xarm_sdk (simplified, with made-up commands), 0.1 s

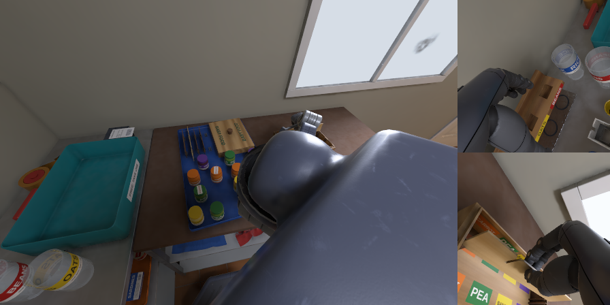R 158 -835 102, -21 -41 -89, 68 -72 17, 0, tips 13 42 124, 23 53 125, 6 56 125, -10 43 56, -22 41 51. L 429 355 347, 0 0 -100, -99 -15 0, 96, tips 15 12 123, 21 -106 124, 4 -106 125, -13 -107 122, -28 -104 102. Base. Head -56 47. Camera 76 -67 662, 38 -56 -73, -83 -56 0
right.set_servo_cartesian([157.6, -834.8, 101.9, 169.1, 25.1, 38.8])
right.set_gripper_position(0)
right.move_thumb(13.4, 42.2, 123.5)
right.move_index(22.8, 53.4, 125.0)
right.move_middle(6.4, 56.3, 124.9)
right.move_ring(-10.0, 43.3, 55.8)
right.move_little(-21.8, 41.5, 51.0)
left.set_servo_cartesian([429.2, 354.6, 346.7, 179.9, 0.0, -81.6])
left.set_gripper_position(850)
left.move_thumb(15.0, 12.0, 123.1)
left.move_index(21.1, -105.7, 124.2)
left.move_middle(4.0, -106.2, 125.3)
left.move_ring(-12.5, -106.9, 121.5)
left.move_little(-28.2, -104.4, 102.2)
base.move(0.0, 0.0, 0.0)
head.move(-55.9, 47.2)

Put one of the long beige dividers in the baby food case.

right.set_servo_cartesian([155.9, -835.4, 97.0, 169.5, 23.1, 38.9])
right.set_gripper_position(5)
right.move_thumb(18.9, 59.1, 116.5)
right.move_index(20.8, 43.1, 120.5)
right.move_middle(5.2, 48.0, 120.6)
right.move_ring(-10.3, 42.7, 56.1)
right.move_little(-21.4, 41.5, 50.9)
left.set_servo_cartesian([429.2, 354.6, 346.6, 179.9, -0.1, -81.6])
